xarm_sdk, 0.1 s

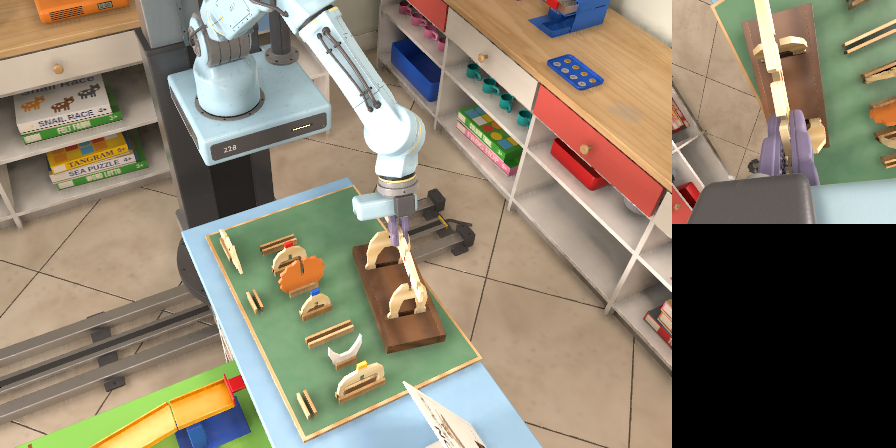R 689 108 163, 38 -8 -92, -20 -98 0, 5. Camera 1331 -326 1021, -61 29 -73, 43 90 0
arm.set_servo_cartesian([689.2, 108.3, 163.5, -179.9, -22.9, -11.9])
arm.set_gripper_position(62)

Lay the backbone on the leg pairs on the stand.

arm.set_servo_cartesian([689.1, 108.4, 162.6, -179.8, -22.9, -11.8])
arm.set_gripper_position(0)
